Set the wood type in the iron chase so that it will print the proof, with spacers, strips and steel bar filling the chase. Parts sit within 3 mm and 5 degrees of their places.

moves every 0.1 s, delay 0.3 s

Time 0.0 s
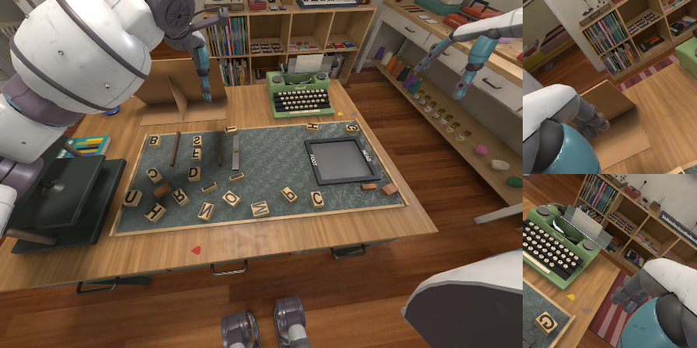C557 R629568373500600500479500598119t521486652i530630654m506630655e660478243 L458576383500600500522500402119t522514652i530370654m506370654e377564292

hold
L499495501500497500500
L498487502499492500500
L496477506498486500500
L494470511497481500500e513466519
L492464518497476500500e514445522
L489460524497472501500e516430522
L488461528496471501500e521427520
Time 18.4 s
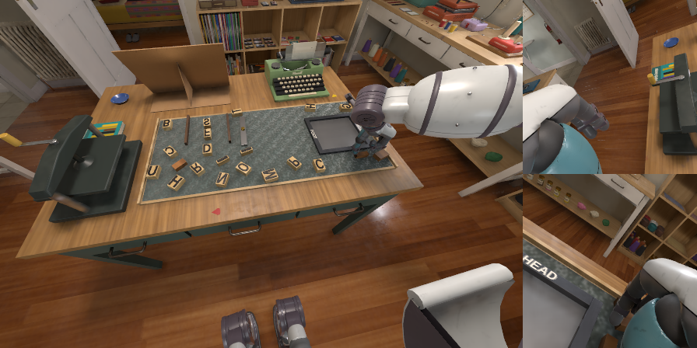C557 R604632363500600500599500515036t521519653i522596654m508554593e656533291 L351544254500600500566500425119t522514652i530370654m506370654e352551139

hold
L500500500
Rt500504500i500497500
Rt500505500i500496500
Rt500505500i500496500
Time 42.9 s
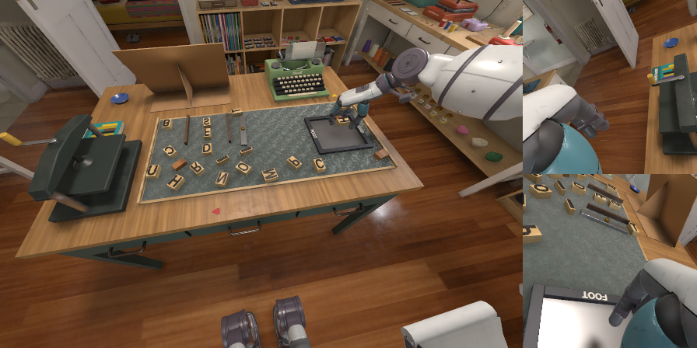C557 R581620384501600500411501546034t521521653i521595655m509555593e663542279 L351543254500600500566500425119t522514652i530370654m506370654e352551139

R480500466500524501500
R481501466500524501500
R480501466500524500500
R479502464500525500500
R478503463500526500500
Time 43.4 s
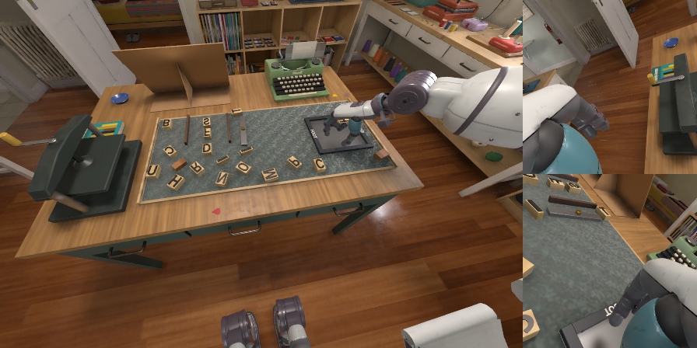C557 R571621366500600500438500579034t521521653i521595655m509555593e668540268 L351543254500600500566500425119t522514652i530370654m506370654e352551139

R481506466500524500500
R484509473500520500500
R490509484500513500500
hold
R499501499
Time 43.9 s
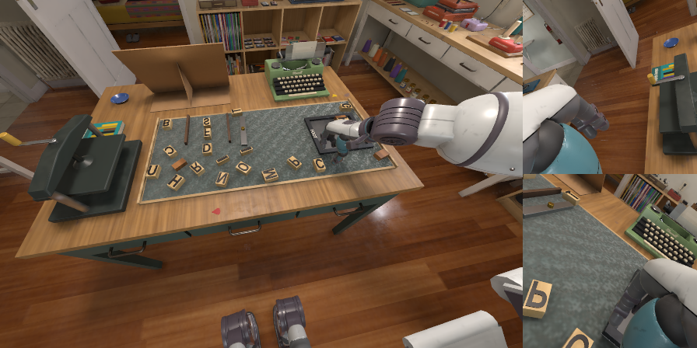C557 R561622348500600500476500597034t521521653i521595655m509555593e667542270 L351543254500600500566500425119t522514652i530370654m506370654e352551139

hold
hold
R496505503t500498500i500502500
R492510506500499500500t500497500i500503500
R492514505e494504513
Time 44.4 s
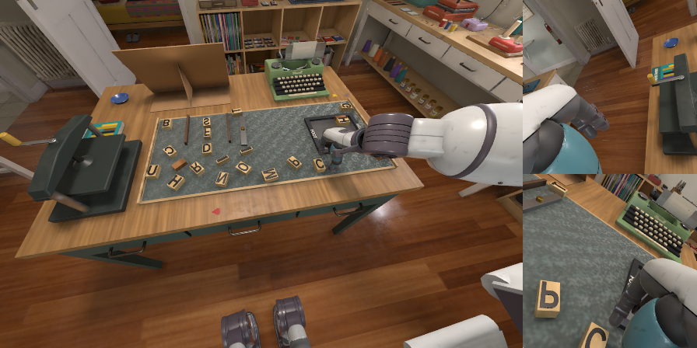C557 R559624345500600500484500599034t521521653i521595655m509555593e666543272 L351543254500600500566500425119t522514652i530370654m506370654e352551139

R497514502
R500513500
R501512499
hold
R500502500
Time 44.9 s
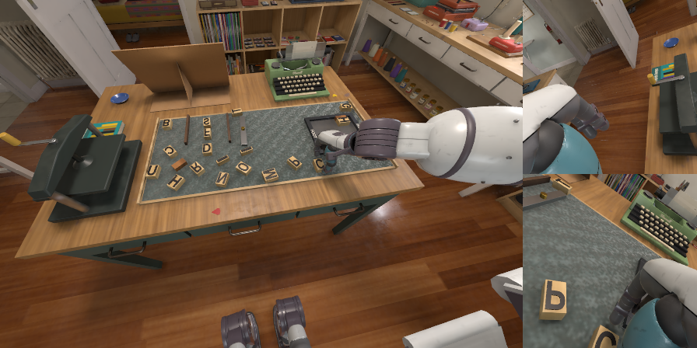C557 R557630347500600500483500599038t521518653i521598655m509555593e664545276 L351543254500600500566500425119t522514652i530370654m506370654e352551139

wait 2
Rt500502500i500498500
Rt500506500i500495500
Ri500495500
Ri500494500
Rt500503500i501494500
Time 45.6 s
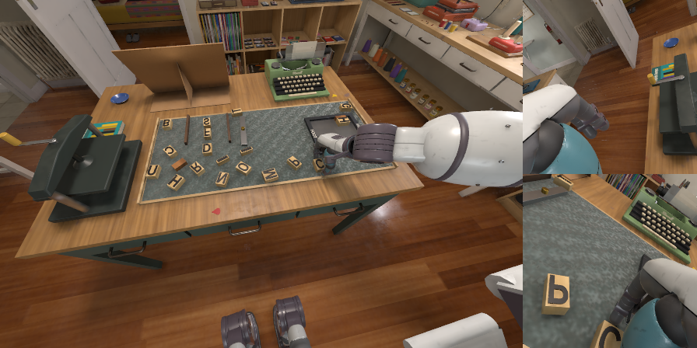C557 R556632347500600500483500599037t521519653i521597655m509555593e664546276 L351543254500600500566500425119t522514652i530370654m506370654e352551139

Rt500503500i501494500
Rt500502500i500497499
Rt501506499i501493498m500499498
Rt501511498i501489498m500499496
Rt501512498
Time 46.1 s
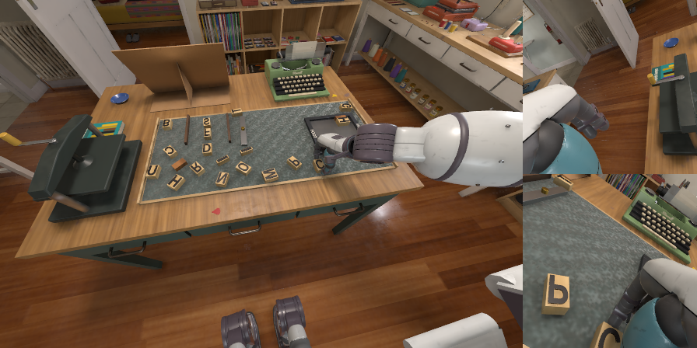C557 R556632347500600500483500599029t521523653i522591655m509555593e664546276 L351543254500600500566500425119t522514652i530370654m506370654e352551139

Rt501512498i501489498m500500496
R500497500m500500496
R500492500m500500496
R500484500m500500496
R500478501500499500500
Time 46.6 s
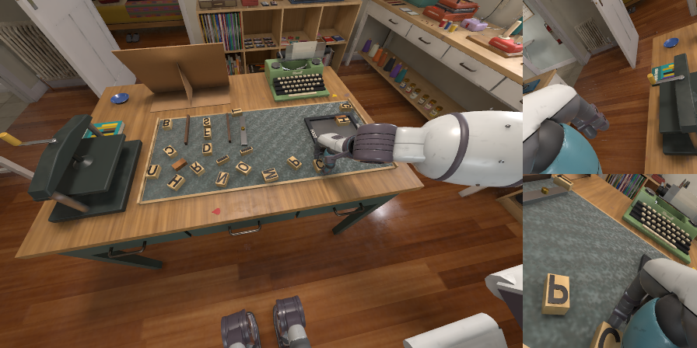C557 R556632347500600500483500599027t521525653i522590654m509554588e664546276 L351543254500600500566500425119t522514652i530370654m506370654e352551139

R505477507500494499500m500500496
R512480515500487499500
R518486524499480500500
R523489530499475501500m500501498
R524493531500474501500
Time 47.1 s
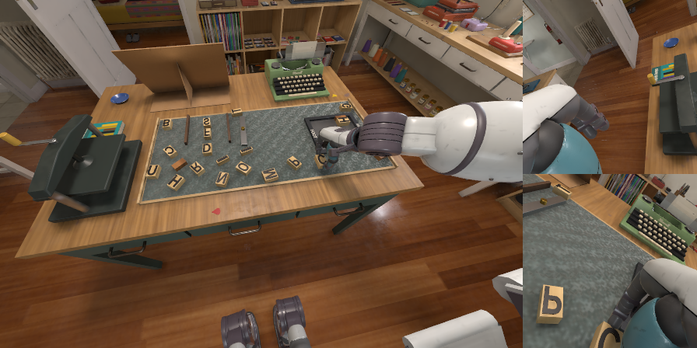C557 R558623348501600500478500598027t521524653i522590654m509554582e666542272 L351543254500600500566500425119t522514652i530370654m506370654e352551139

R524496531501475501500
R522498530500475501500
R522499530500476501500
R522500530500476500500
R523500529500476500500
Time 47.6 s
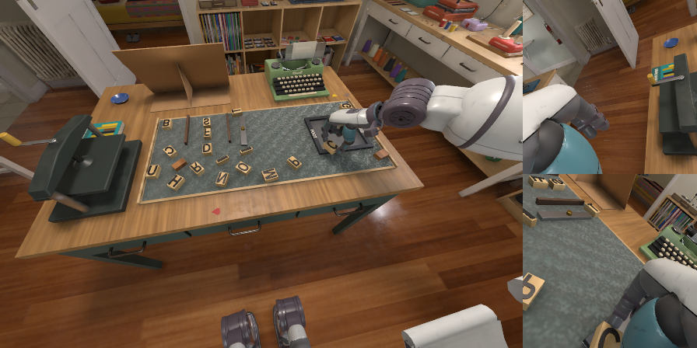C557 R569619362501600500440500580027t521525653i522590654m509555579e668539268 L351543254500600500566500425119t522514652i530370654m506370654e352551139

R523500529500475500500
R524501532500473500500e487505528
R526501535500470500500e482510535
R528501538500468500500e477515540
R528504538500468500500
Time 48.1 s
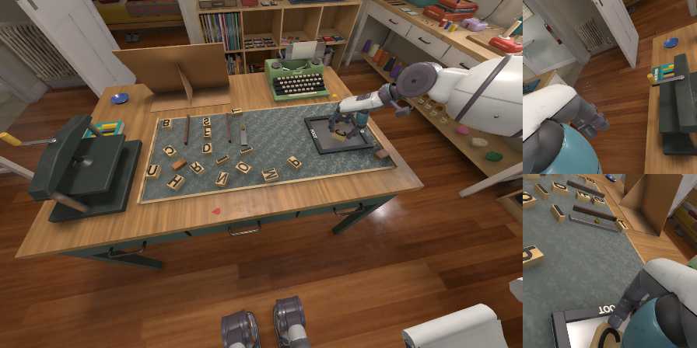C557 R580619377500600500412500547027t521525653i522590654m509555579e664542277 L351543254500600500566500425119t522514652i530370654m506370654e352551139

R526506535500470499500
R520508528500476499500
R514509519499484498500
R507506509499492498500
hold
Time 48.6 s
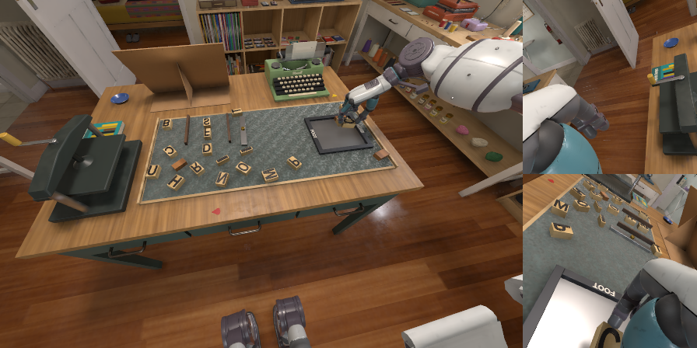C557 R594620395498600501400498495027t521525653i522590654m509555579e651549297 L351543254500600500566500425119t522514652i530370654m506370654e352551139

hold
hold
R500504500500501499500
R499509500
R499514500
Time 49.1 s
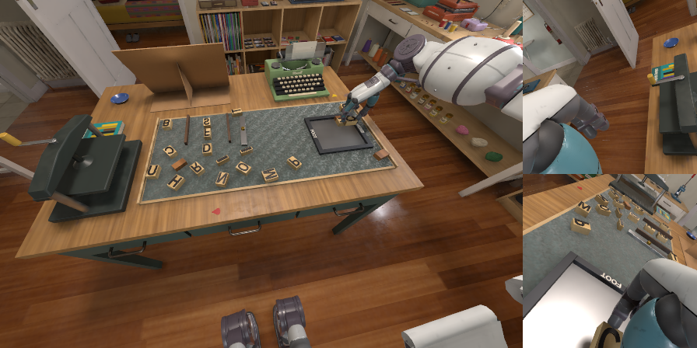C557 R597622398499600500401499485027t521525653i522590654m509555579e648551301 L351543254500600500566500425119t522514652i530370654m506370654e352551139

R499516500
R500516501
R500513502
R500508503
R499505502e498498503
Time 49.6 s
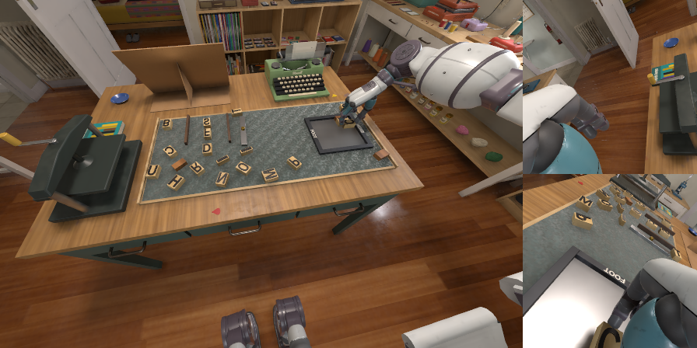C557 R596628398500600500401500486027t521525653i522590654m509555579e647553302 L351543254500600500566500425119t522514652i530370654m506370654e352551139

hold
hold
hold
R501501500
hold
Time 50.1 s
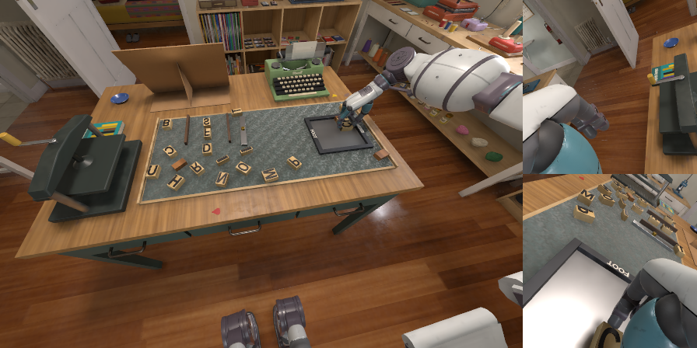C557 R596631399500600500401500486027t521525653i522590654m509555579e646553303 L351543254500600500566500425119t522514652i530370654m506370654e352551139

hold
Rt501509499i501491499m500501500
Rt500503500i500497500m500501500
Rt500499500i500501500m500499500
Rm500499500
Rt500499500
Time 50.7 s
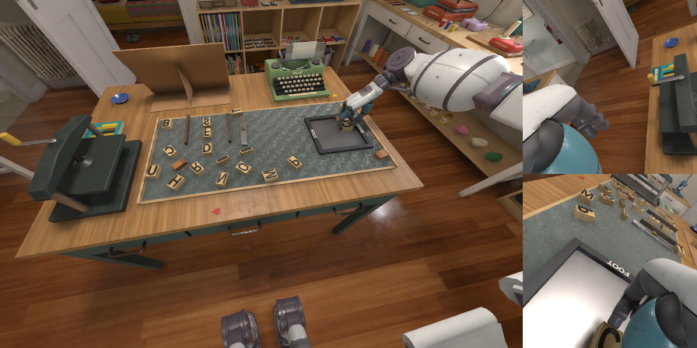C557 R596631399500600500401500486028t521525653i522590655m509556579e646553303 L351543254500600500566500425119t522514652i530370654m506370654e352551139

Rt500499500i500501500
Rt500498500i500502500
Rt500498500
Rm500500501
Ri499501500m500499507
R500499500i500501500m500498509
R500496500m500499509
R500491500i500501500m499501507
R500485500
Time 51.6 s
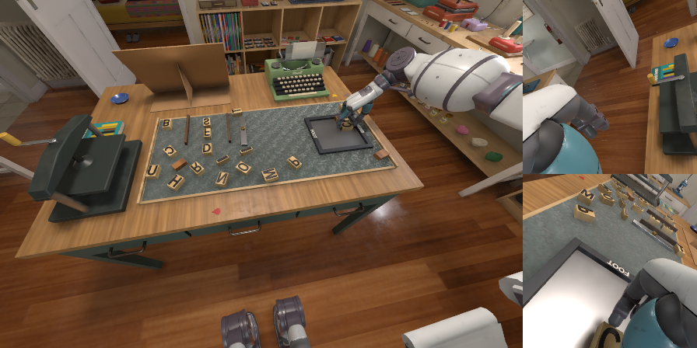C557 R596631399500600500401500486033t521521653i521594655m509554583e646553303 L351543254500600500566500425119t522514652i530370654m506370654e352551139

R498481499500501500500m500501503
R490483496500502500500
R479487492500504500500m500500501
R465492487500506500500
R454494483500508500500e507495492
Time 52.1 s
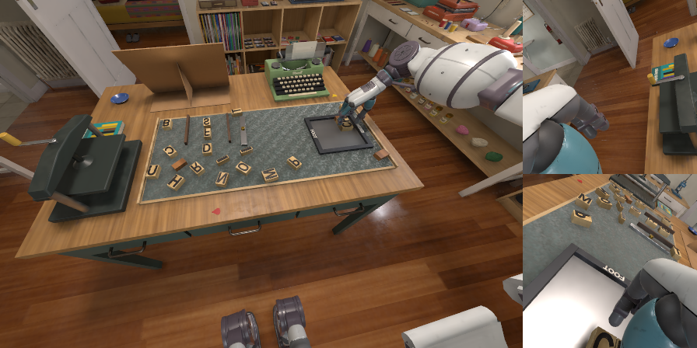C557 R596625399500600500401500487033t521521653i522595655m509554592e648551301 L351543254500600500566500425119t522514652i530370654m506370654e352551139

R444496479500509500500e506495493
R437496476500510501500e504495496
R434498474500511501500
R434498474500511501500
R433498475500511501500
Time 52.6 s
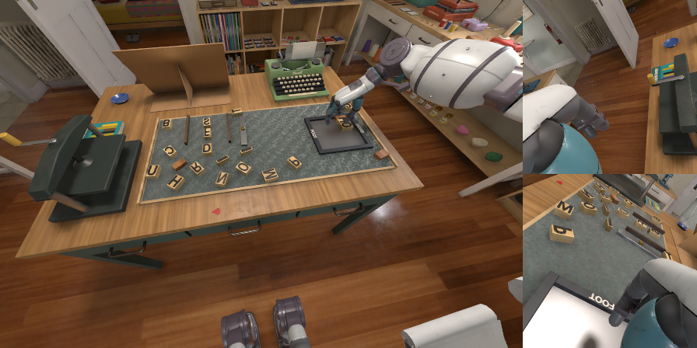C557 R574621392501600500400501499033t521521653i522595655m508554593e650549298 L351543254500600500566500425119t522514652i530370654m506370654e352551139

R433499475501511501500e492500510
R433499475501511501500e488498515
R434499474500511501500e484501518
R433500474500511501500e481503521
R433501475500512501500e477504524
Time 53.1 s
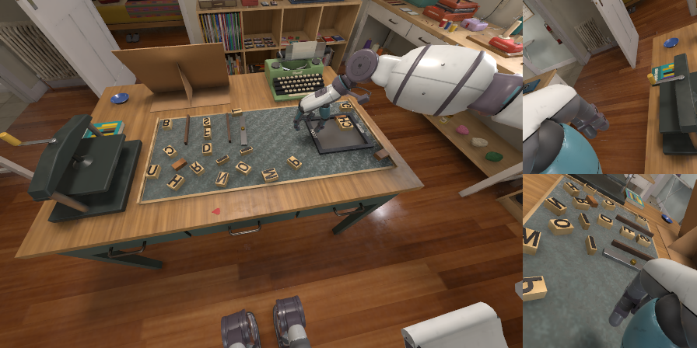C557 R541621379501600500402501519033t521521653i522595655m508554593e647549303 L351543254500600500566500425119t522514652i530370654m506370654e352551139

R434501475501511501500e471506527
R433500475501511501500e466510529
R433501474501511501500e461513530
R433501474500511501500e455516531
R434501475501511500500e449517531
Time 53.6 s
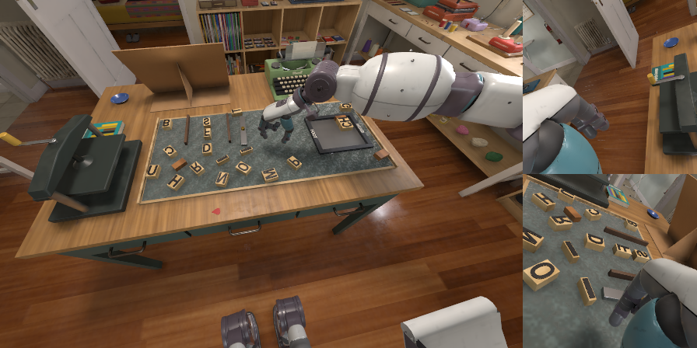C557 R507621367501600500408501538033t521521653i522595655m508554593e633552316 L351543254500600500566500425119t522514652i530370654m506370654e352551139

R434502475501511500500e444519530
R434503475501512500500e439520528
R435503476501511500500e435520525
R439503478501510500500e436517521
R446504480501509500500e442515516
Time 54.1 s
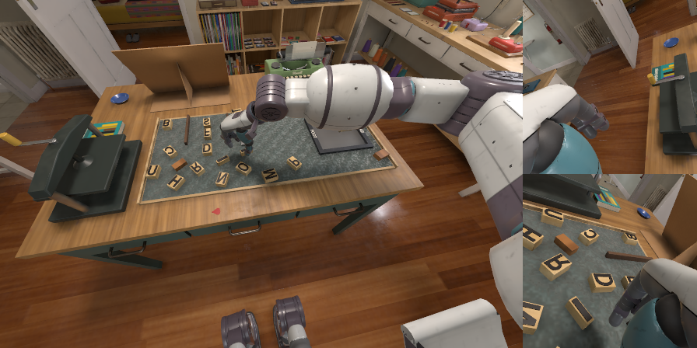C557 R474621354500600500417500556033t521521653i522595655m508554593e607560332 L351543254500600500566500425119t522514652i530370654m506370654e352551139

R459506484501507500500
R471507489501505500500
R484505494
hold
hold
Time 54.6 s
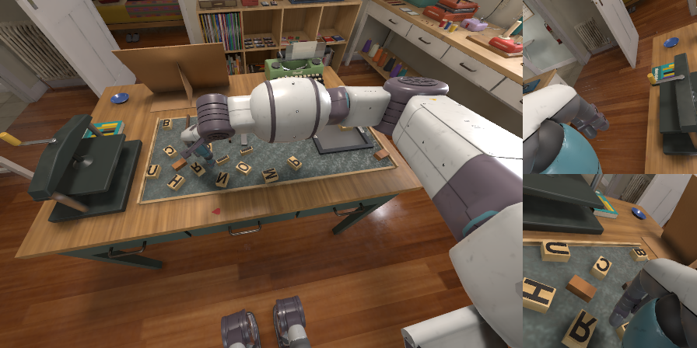C557 R447623344501600500427500568033t521521653i522595655m508554593e581567339 L351543254500600500566500425119t522514652i530370654m506370654e352551139

hold
R494505500t501497500i500503500
R488510500
R490514500t500497500
R496514500t500499500
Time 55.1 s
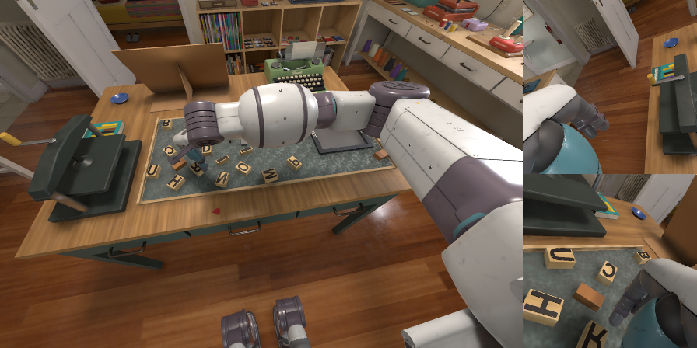C557 R444624344500600501428500569034t521521653i522595655m508554593e578569339 L351543254500600500566500425119t522514652i530370654m506370654e352551139

R500513500500501501500
R501511500e501504498
R501507500
hold
hold
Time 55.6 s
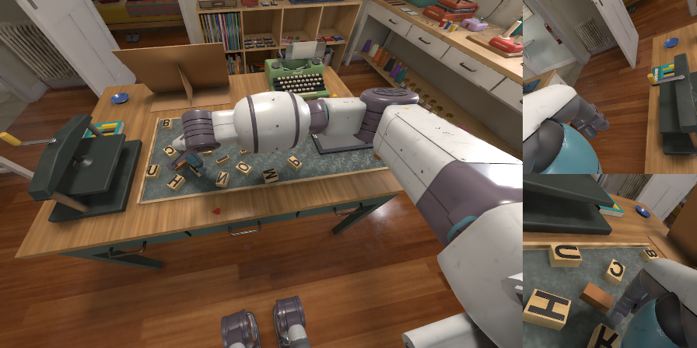C557 R441631343500600500428500569038t522518653i522598655m508554593e576573338 L351543254500600500566500425119t522514652i530370654m506370654e352551139

hold
R500500500
Rt500504500i500497500
Rt500505500i500495500
Rt500505500
Rt500504500i500495500
Rt500503500i501495500
